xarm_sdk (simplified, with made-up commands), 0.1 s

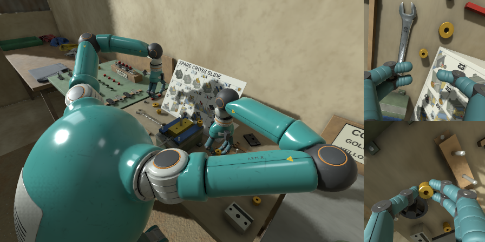R 366 -200 926, 0 0 -100, 86 -51 0, 15, tips 0 -16 145, 12 16 146, -12 17 147. L 451 254 958, 0 0 -100, 97 26 0, 36, tips 0 28 130, 12 -26 131, -12 -26 130. Base. Camera -96 -437 1453, 58 54 -61, 69 -72 2
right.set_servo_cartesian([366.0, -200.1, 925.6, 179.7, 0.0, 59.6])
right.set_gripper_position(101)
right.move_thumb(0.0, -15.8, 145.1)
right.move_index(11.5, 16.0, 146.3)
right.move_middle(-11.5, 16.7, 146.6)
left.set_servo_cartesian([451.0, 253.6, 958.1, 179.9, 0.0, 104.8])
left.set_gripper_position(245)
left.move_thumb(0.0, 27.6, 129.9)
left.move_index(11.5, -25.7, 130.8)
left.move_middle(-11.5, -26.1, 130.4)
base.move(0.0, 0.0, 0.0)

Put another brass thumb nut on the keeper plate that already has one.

right.set_servo_cartesian([354.5, -175.4, 939.6, 180.2, 0.2, 81.6])
right.set_gripper_position(0)
right.move_thumb(0.0, -0.9, 138.3)
right.move_index(11.5, 4.3, 141.4)
right.move_middle(-11.5, 3.9, 141.6)
left.move_thumb(0.0, 28.1, 129.7)
left.move_index(11.5, -25.8, 130.7)
left.move_middle(-11.5, -25.5, 130.5)
base.move(-0.1, -0.1, 0.0)
